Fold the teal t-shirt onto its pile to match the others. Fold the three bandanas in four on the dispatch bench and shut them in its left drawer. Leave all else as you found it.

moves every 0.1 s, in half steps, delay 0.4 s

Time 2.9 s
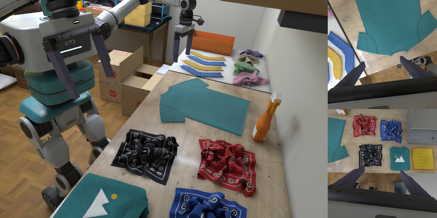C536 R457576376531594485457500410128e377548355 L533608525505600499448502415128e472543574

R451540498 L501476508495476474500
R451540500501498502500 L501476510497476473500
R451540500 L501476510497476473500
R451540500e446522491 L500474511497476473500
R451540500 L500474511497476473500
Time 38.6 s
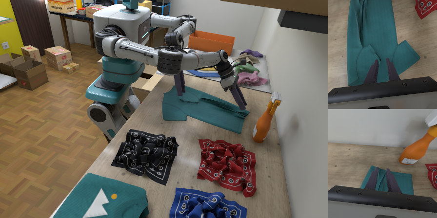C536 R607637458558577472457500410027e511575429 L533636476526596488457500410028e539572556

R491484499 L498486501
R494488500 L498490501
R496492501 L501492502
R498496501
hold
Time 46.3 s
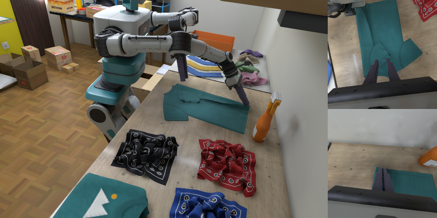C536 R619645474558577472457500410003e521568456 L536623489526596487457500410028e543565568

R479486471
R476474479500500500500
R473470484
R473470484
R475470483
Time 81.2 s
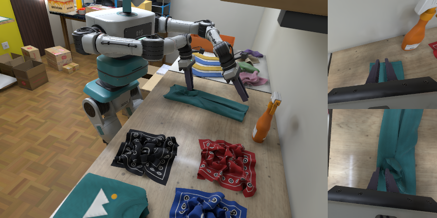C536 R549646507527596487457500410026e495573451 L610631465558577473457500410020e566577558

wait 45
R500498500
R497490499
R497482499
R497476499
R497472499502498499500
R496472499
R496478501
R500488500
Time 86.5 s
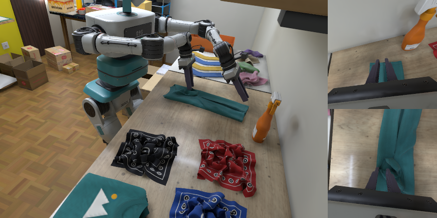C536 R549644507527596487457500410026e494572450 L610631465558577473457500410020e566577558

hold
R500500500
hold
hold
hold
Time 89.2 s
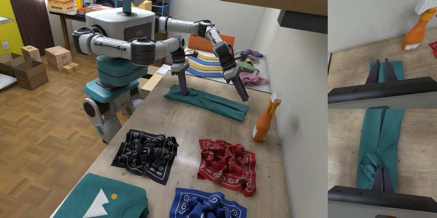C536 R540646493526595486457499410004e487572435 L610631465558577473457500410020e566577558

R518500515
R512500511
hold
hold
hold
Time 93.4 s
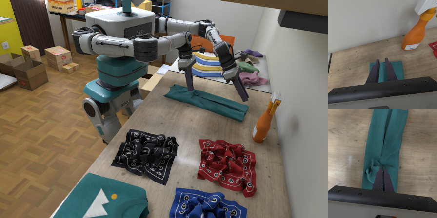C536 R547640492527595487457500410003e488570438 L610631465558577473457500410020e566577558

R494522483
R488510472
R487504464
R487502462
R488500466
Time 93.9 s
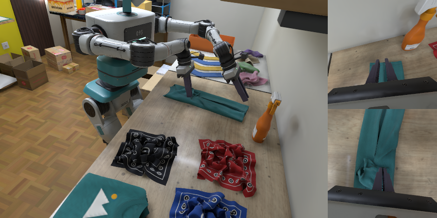C536 R546647486527595487457500410003e486573433 L611631465558577473457500410020e566577558

R491500474
R493500479
R495500485
R497500492
hold
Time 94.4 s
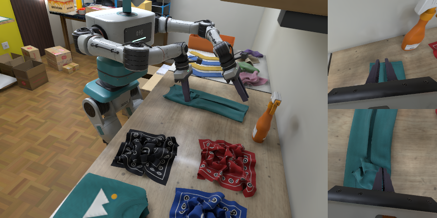C536 R543648477527595487457500410003e480573425 L610631465558577473457500410020e566577558

hold
hold
R500482500500500500537 L498500501500508500520
R502464495 L496500501500516500500
R510456475499496496500 L492500503500522500500
R519458453497492492500 L490500501501528502500
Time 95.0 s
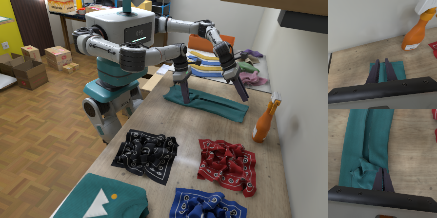C536 R542648475527595487457500410003e479573424 L611631465558577473457500410020e566577558

R528466435496488489500 L490500501501532504500
R535474424495486487500 L488502502501532502500
R537478419495484485500 L488502502503532501500
R537476417495484485500 L488500502503532501500
R535476418495484485500 L491498503501532502500e502498529
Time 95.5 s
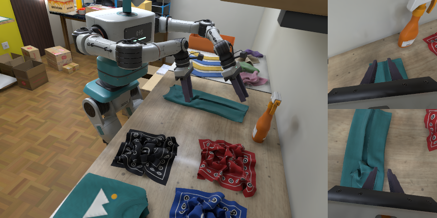C536 R544640470530594487460500408040e475569421 L609631465553577464443500418040e567578564

R534478422495484485500 L489500504501530504500
R527484438495488487500 L491500503501524502500
R518488455497492491500 L492504503501518502500
R511492477 L496500501500510500500
hold
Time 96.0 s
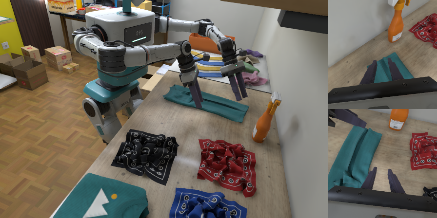C536 R554633448544589489474501403040e463569411 L606631466538578451421501439040e568579573

hold
R500500500
B500500501
B500500511
B500500529
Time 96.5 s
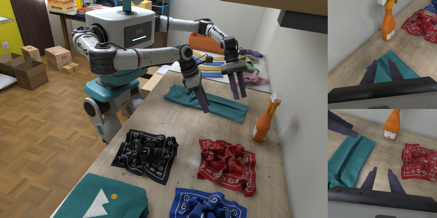C536 R558630438551585490481500402040e458570408 L604631466531579447413500450040e568579576

R501500504 L501500504 B500500545
R502500506 B500500553
L501500502 B500500551
L500500500 B500500540
B500500521
L499500498
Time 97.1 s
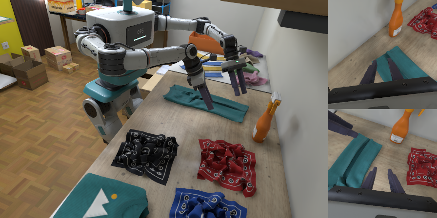C536 R567630449552585495490500400040e473570410 L610631482536579450419500442040e562579590

R499500496 L498500494
R499500496
hold
hold
hold
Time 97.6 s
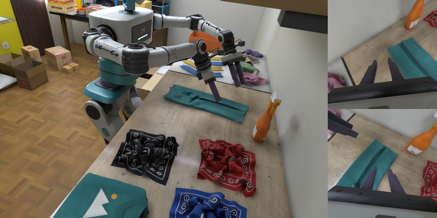C536 R575630462552585500500500400040e483570413 L614631499540579454425500434040e557579599

R511504496500498500500 L501504491500506500500
R525508491499496498500 L503506480500510500500
R539514484501494496500 L505512466500516500500
R550516480501494496500 L504514458500522500500
R556516478500492494500 L505516454500526500500
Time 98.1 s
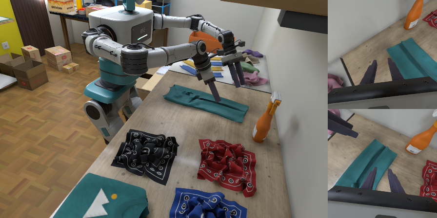C536 R574630461552585500500500400040e482570413 L614631498540579454424500435040e557579598

R558518478502490493500 L507516453500528500500
R560520477502490493500 L508516451500528500500
R560520477500492494500 L508516451500526500500
R560518477500492494500 L507516453502526499500
R556520478500492494500 L506520456502526499500
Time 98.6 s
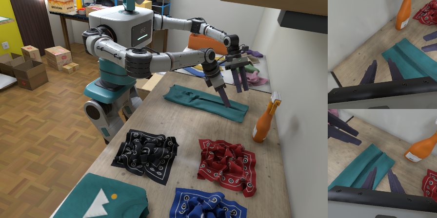C536 R587634457555583503507500400040e485574415 L615634488530579447413500450040e558582590

R539532484500494494500 L504528463499520498500
R523540492 L502540476499514498500
R511538496 L503540490
R504530499 L503534497
L502520499
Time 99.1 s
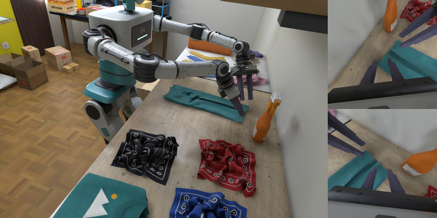C536 R603641450559580509515500401040e492582422 L617640474515580442403500475040e557587570

R500504500
R500500500
hold
hold
R500504500 L501502502
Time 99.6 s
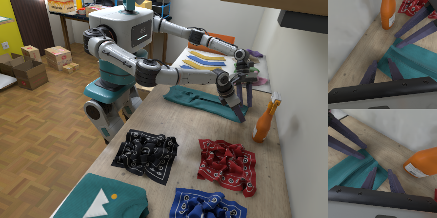C536 R604648450560580509515500401040e492585423 L617647472514580441403500478040e556591566

R500506500 L500504500
R500508500 L500504500
R500510500 L500504500
R498510501 L500504500
R498512501 L500504500
L500506500
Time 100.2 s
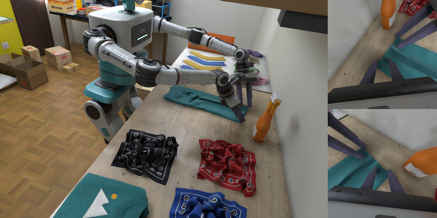C536 R604648450560580509515500401040e492586423 L618648473514580441403500477040e556591566

hold
hold
R498512501501500502491 L500504500500500500491
L500506500
R499512503 L497506499
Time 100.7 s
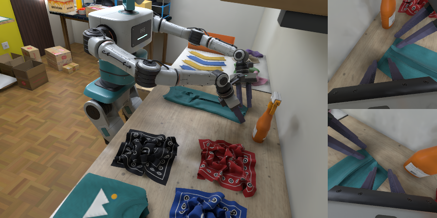C536 R605649450560579509515500401040e492586423 L617649473514579441403500477040e556592566

R498512507 L495506498501500502491
R498512505499500503491 L493508498
R497514510 L493508498502500499491
R498514507499500503491 L491508499
R497514510 L493508498502500499494
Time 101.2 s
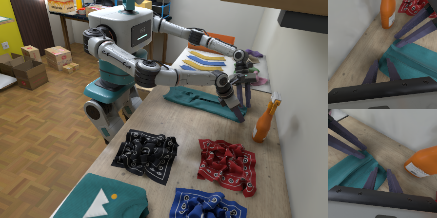C536 R605649450561579510515501401031e492586423 L617649473514579441403500477031e556592567

R496514506499500503494 L493508498
R498514507 L494510500501500502497
R498516505499500503497 L494510500
hold
R497516503501500504497 L497510499
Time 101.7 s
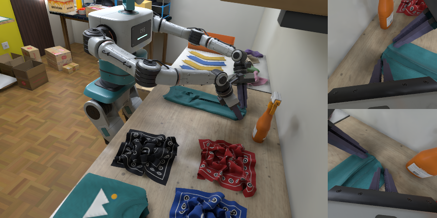C536 R604649452561579509515500401014e493586423 L615649472514579441403501477007e556592568

L499510498503502501497
R498516501
hold
hold
R493496505499496504500 L492490503
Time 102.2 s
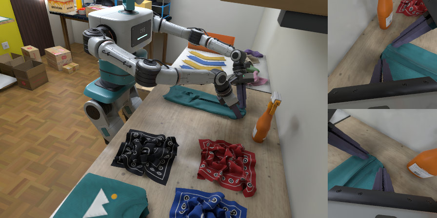C536 R604649453561579509515500401003e493586423 L614649472514579440403500477005e556593569

R487476507499494504500 L487470505503502501500
R484458508499494503500 L483452506
R482450509499494503500 L481448507502502499500
R480452509499494503500 L478450510503504501500
R478454510501494502500 L476454510503504501500
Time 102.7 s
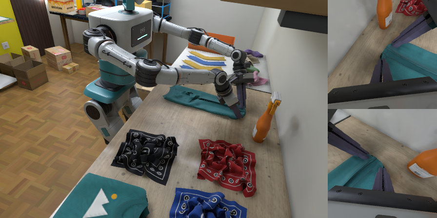C536 R604648454560580510516500401003e493585423 L613648472514580441403500478004e556592570

R474456511501494502500 L474454511
R471456514499494503500 L470458512503502501500
R469460515499494503500 L469458513503504501500e502474525
R469462515501492502500 L467460514e502476525
R467462516501492502500 L465462514501504502500e501480527
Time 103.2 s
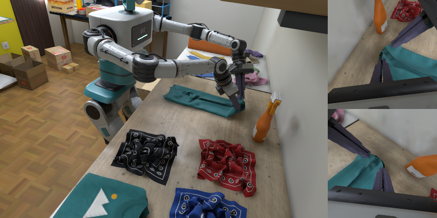C536 R598635456557581513522500402003e489578419 L607634475512581443402501480004e558585577

R464464517499494503500 L462464518503504501500
R462468518499494503500 L460468518
R460468518499494503500 L457468517503502501500
R458472519501494502500 L458470519503504501500
R458474519501494502500 L456474520
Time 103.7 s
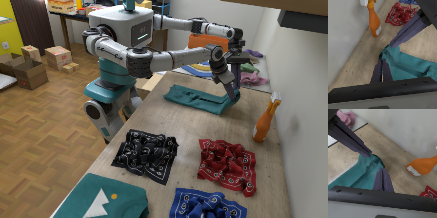C536 R590625460556582515527500404003e486573415 L599624478511582443402500482004e559580583

R456478520499492503500 L454478520501504502500
R454480520499492503500 L452480521503504501500
R453484523499494504500 L452482521e496484525
R452486521499494504500 L450486522503502501500e495484527
R453488523501494502500 L451490524503504501500
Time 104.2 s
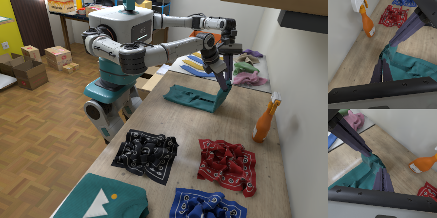C536 R578616465553583518533499406003e479568411 L587615484509583445401501484004e558576592

R452492521501494502500 L450494522
R452496521499494503500 L450496522503502501500
R452500521499494503500 L450500522503504501500
R453502523499492503500e481492490 L450502522
R452504521499492503500e482490491 L450506522503504501500
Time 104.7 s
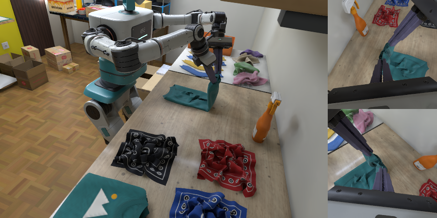C536 R566612471551584520538499407003e475566409 L575611489508584446401501487004e557573598

R452510521499494503500 L452510521
R454514520501494504500 L452512521503502501500
R456516520501494504500 L452516521503502501500
R457518522499494503500 L454518520503504501500
R456520520499492503500 L458522519
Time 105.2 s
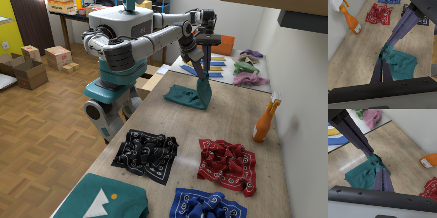C536 R553612476548585522543499410003e471564406 L561611495506585447401501489004e555573604

R458524519499492503500 L458524519503504501500e495502517
R460528518499494503500 L460528518e495500515
R462530518499494503500 L462530518503504501500
R465530516501494502500 L463534515
R467532514501494502500 L465536514503502501500
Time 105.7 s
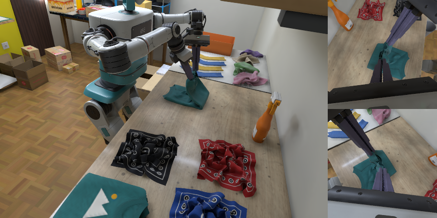C536 R541616482545586524548499412003e467565404 L549616501505585448400500491004e554574609

R467536514499494503500 L467536516
R470538512499492503500 L469538515503504501500
R473540514499492503500 L472540512503504501500
R474542511501494502500 L476542510
R478542510501494502500e500514500 L478544510502502499500
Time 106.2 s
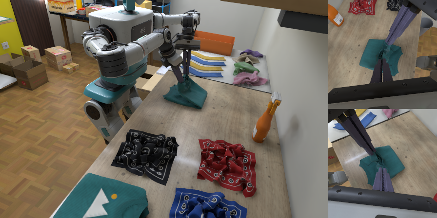C536 R530625487542587526553500415003e466569403 L538624505503586450400500493004e553576612

R480542509499494503500 L480544509502504499500
R484544508499494503500 L482544509502504499500
R486542507499494503500 L486542507503502501500
R491526503 L493526505
L498510501
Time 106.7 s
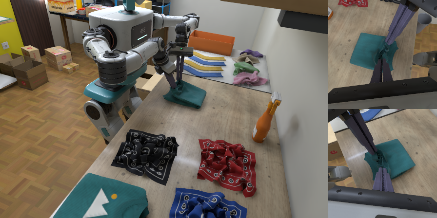C536 R523636490539588528558500419003e466574402 L531635509502587451400500496004e552581613

hold
hold
hold
hold
hold
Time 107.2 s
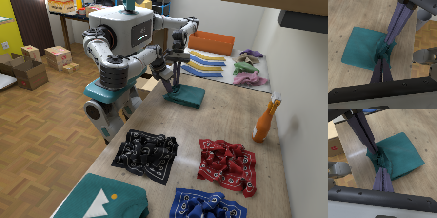C536 R520644491537588529561501421003e467578402 L528644510501588452400499497004e552586613

hold
hold
hold
R500500500500500500521 L500500500500500500520
hold
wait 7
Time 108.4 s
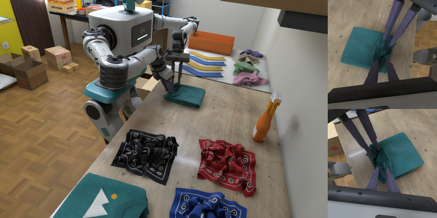C536 R520644491537588529561501421024e467577402 L528644510501588452400500497024e552586613

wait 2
R496494501501500497500 L499498503
R491486503 L497494503
R488474502500502500500 L495490504499500498500
R487464498498506501500 L494488506
R492456494497510503500 L494484508
R497450491496516506500 L494482508
R502460489496520508500 L496478508
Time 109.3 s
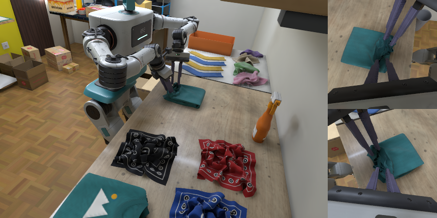C536 R518641491538588529561501420024e466576402 L527643511501588452400500497024e552585614

R509478490499526509500 L499474509
R518490491501530508500 L504470511
R523494492501532508500 L507468513e493476517
R525496491501534508500 L507468514500498500500
R525498491501536508500 L512472515500496500500
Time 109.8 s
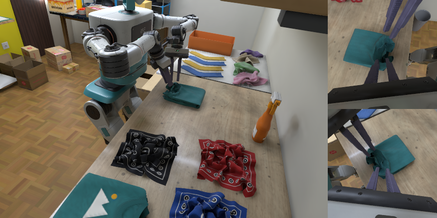C536 R518630489537590522549501413024e467569403 L526638513502588452400500497024e552583615

R523498492501536508500e526482520 L517478517503492501500
R523496492501536508500 L522484520503488501500
R524496490501536508500 L522488520503488501500
R525496491501536510500 L522490520503488501500
R525496491501536510500 L524488519504486501500
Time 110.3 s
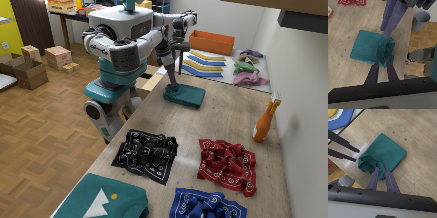C536 R524629487535593511519504402024e475566408 L528630517503588452400500495024e549578620

R523496492501536508500 L524488521504486501500
R523496492501536508500 L524488521503486501500
R523496492501538508500 L524490521503486503500
R523496492501538508500 L522490522503486503500
R521496493501536508500 L522488522504486501500
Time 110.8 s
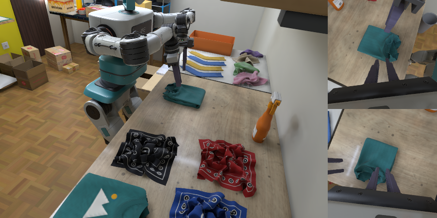C536 R531628484528596500480505402024e483562415 L535626523508590456402500482024e546575625

R521496493501536508500 L522488522504486501500
R523496494501536510500 L522488520503486501500
R523498494501536508500 L524490519503486501500
R520502497503536508500 L522490522503488501500
R521504499504536505500 L522488522503488501500
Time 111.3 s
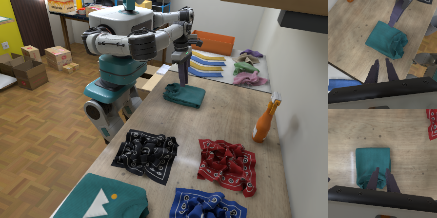C536 R536627483519598493450503413024e488560420 L541623528511591460405499470024e544575628

R522506501503536503500e513498519 L524488521504486501500
R522508503503536503500e513498519 L524488521504486501500e494490506
R523508505505538502500 L522488522503486501500
R520508503505538502500 L522488522503486501500
R520508503506538504500 L522490520504486501500
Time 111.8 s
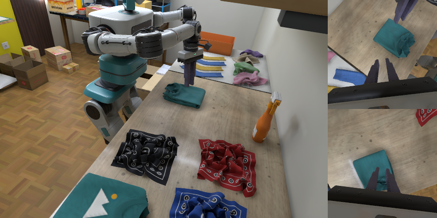C536 R543627482508599490421500438024e493560427 L548620535515592464410498457024e541573632

R521508505506536504500 L522490520505486502500
R522508503503536503500 L522488522503486503500
R522508503503536503500 L523488524503488501500
R521508505505538502500 L522488522503486501500
R521508505505536502500 L522488520504486501500
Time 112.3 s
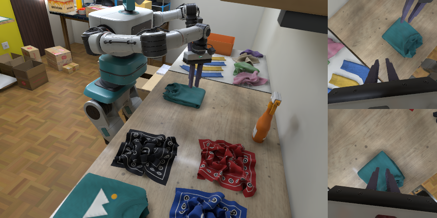C536 R548629483502600493406499467024e496561431 L553617540518593469416499446024e540572633

R520508503505534502500 L522488520504486501500
R520508503503532503500 L520490521503488501500
R518506504503530503500 L517490517503490501500
R517506505503526503500 L516492516502492499500
R514506504503524501500 L515494512502492499500
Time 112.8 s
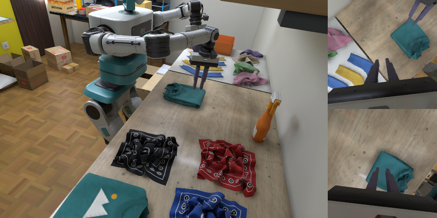C536 R554631484497600498400497501024e500564435 L559613546520595474423499436024e538571635

R511504502503520501500 L512494511503492501500
R510502503503516501500 L510494509503494501500
R509502501502514499500 L507496508500494500500
R507502502502510499500 L506496506500496500500
R504502501500506500500 L504498505
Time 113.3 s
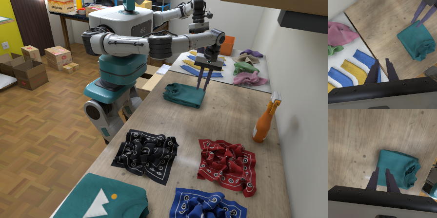C536 R558633485494600502404493526024e502566439 L564611550522595478429500429024e538571635

hold
hold
hold
R498516501500500500520
R499534503
